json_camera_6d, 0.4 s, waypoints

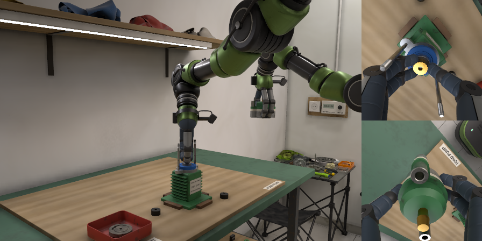R 300 -28 1178, -1 99 13, 14 13 -98, 49, tips 0 -33 145, 12 33 146, -12 33 146. L 18 107 935, 0 98 19, 2 19 -98, 12, tips 0 16 144, 12 -14 146, -12 -13 145. Base. Camera 366, 0 -99 -12
{"right": {"position": [0.300, -0.028, 1.178], "rotation": [0.990, -0.013, 0.142, 0.143, 0.126, -0.982], "gripper": 0.049, "thumb": [0.000, -0.033, 0.145], "index": [0.012, 0.033, 0.146], "middle": [-0.012, 0.033, 0.146]}, "left": {"position": [0.018, 0.107, 0.935], "rotation": [1.000, 0.001, 0.021, 0.021, 0.192, -0.981], "gripper": 0.012, "thumb": [0.000, 0.016, 0.144], "index": [0.012, -0.014, 0.146], "middle": [-0.012, -0.013, 0.145]}, "base": [0.000, 0.000, 0.000]}

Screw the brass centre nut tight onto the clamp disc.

{"right": {"position": [0.300, -0.029, 1.178], "rotation": [0.990, -0.013, 0.143, 0.143, 0.126, -0.982], "gripper": 0.034, "thumb": [0.000, -0.011, 0.139], "index": [0.012, 0.014, 0.141], "middle": [-0.012, 0.015, 0.142]}, "left": {"position": [0.019, 0.107, 0.938], "rotation": [0.654, -0.096, 0.750, 0.755, 0.150, -0.639], "gripper": 0.018, "thumb": [0.000, 0.019, 0.144], "index": [0.012, -0.017, 0.146], "middle": [-0.012, -0.016, 0.145]}, "base": [0.000, 0.000, 0.000]}
